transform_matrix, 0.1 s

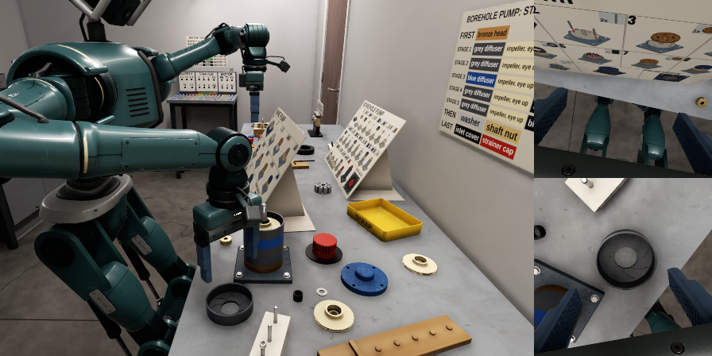R 374 -366 104, 0 0 -100, -73 -68 0, 90. L 404 101 281, 0 0 -100, 0 -100 0, 110. Base. Camera 433 -846 457, 1 93 -37, 100 0 1
right matrix: 0.679 -0.734 -0.002 0.374 -0.734 -0.679 -0.001 -0.366 -0.001 0.002 -1.000 0.104; gripper: 0.090
left matrix: 1.000 0.002 0.001 0.404 0.002 -1.000 0.000 0.101 0.001 0.000 -1.000 0.281; gripper: 0.110
base: 0.000 0.000 0.000

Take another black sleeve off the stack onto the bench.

right matrix: 0.640 -0.769 -0.009 0.383 -0.769 -0.639 -0.006 -0.346 -0.002 0.011 -1.000 0.148; gripper: 0.050
left matrix: 1.000 0.002 0.001 0.404 0.002 -1.000 0.000 0.101 0.001 0.000 -1.000 0.280
